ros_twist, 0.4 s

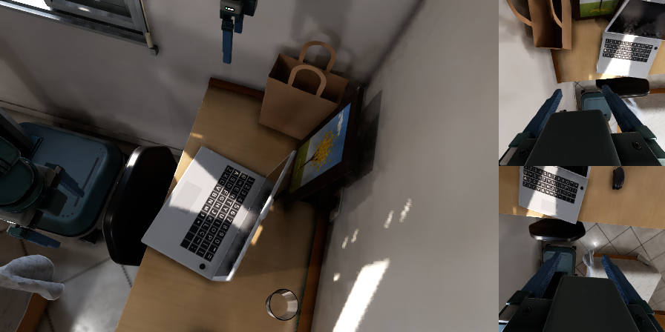R 627 -288 402, 0 0 -100, 0 -100 0, 80. L 794 170 402, 0 0 -100, 0 -100 0, 80. Camera 918 -363 993, -2 40 -92, 96 25 9

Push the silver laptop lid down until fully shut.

right_twist: {linear: {x: 0.046, y: 0.017, z: 0.001}, angular: {x: -0.01, y: -0.06, z: -0.02}}
right_gripper: {position: 0.080}
left_twist: {linear: {x: 0.000, y: 0.000, z: 0.000}, angular: {x: 0.00, y: 0.00, z: 0.00}}
left_gripper: {position: 0.080}
